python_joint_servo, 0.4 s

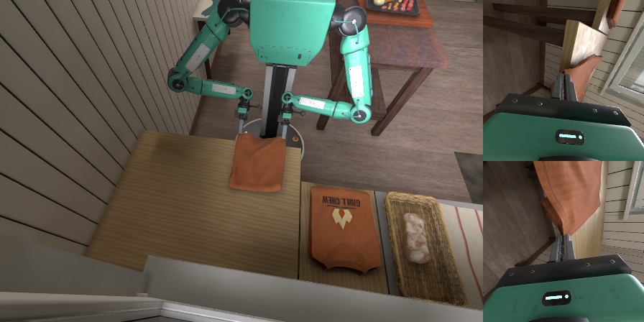R joints 35 42 -119 122 -42 -94 25, 325 -173 818, 86 1 -51, 51 0 86, 4. L joints 29 27 -112 116 -38 -101 16, 322 67 815, 86 1 -51, 51 0 86, 3. Torso joints 759. Base. Camera 1129 -15 1871, -50 -10 -86, -17 98 -1
right.servo_j([0.615, 0.736, -2.079, 2.129, -0.727, -1.636, 0.429])
right.gripper.move(0.004)
left.servo_j([0.513, 0.466, -1.950, 2.019, -0.667, -1.760, 0.288])
left.gripper.move(0.003)
torso.move(0.759)
base.move(0.000, 0.000, 0.000)

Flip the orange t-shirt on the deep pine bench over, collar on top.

right.servo_j([0.625, 0.745, -2.073, 2.157, -0.706, -1.635, 0.412])
right.gripper.move(0.000)
left.servo_j([0.521, 0.470, -1.945, 2.045, -0.650, -1.766, 0.277])
left.gripper.move(0.005)
torso.move(0.760)
